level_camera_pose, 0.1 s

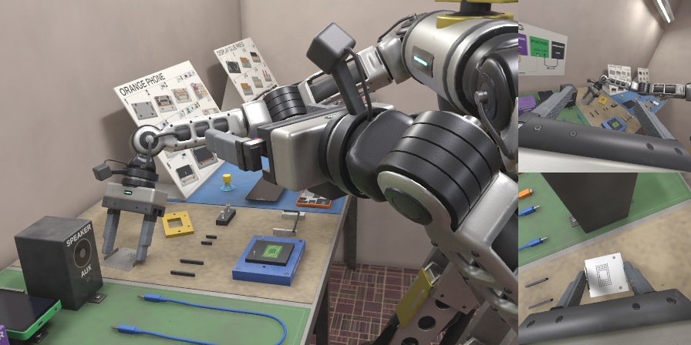R -272 449 821, -21 86 -46, -91 0 42, 67. L 4 134 488, -51 7 85, 85 -5 52, 110. Base. Camera 466, -2 35 94, 100 5 0
R432612455479586454409500542067 L501533372449507585585495552110 B500500500

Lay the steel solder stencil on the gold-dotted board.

R433606455479586454409500542057
